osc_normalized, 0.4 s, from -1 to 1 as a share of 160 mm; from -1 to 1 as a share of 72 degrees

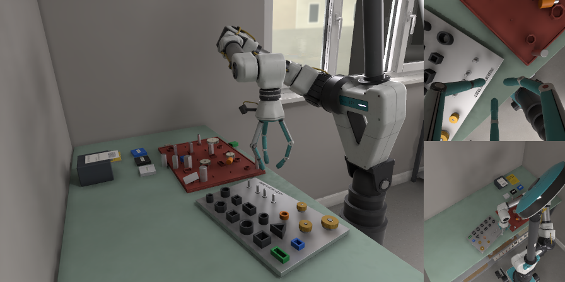R 404 -12 923, 0 2 -100, -96 -29 -1, 42, tips 0 -27 199, 23 14 199, -23 14 199. Base. Camera 806 703 1301, -28 -90 -34, -95 31 -5

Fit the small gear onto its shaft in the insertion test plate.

[0.070, -0.653, -0.003, -0.004, -0.006, 0.333, 0.53, 0.000, 0.000, 0.000, 0.000, 0.000, 0.000, 0.000, 0.000, 0.000, 0.000, 0.000, 0.000]
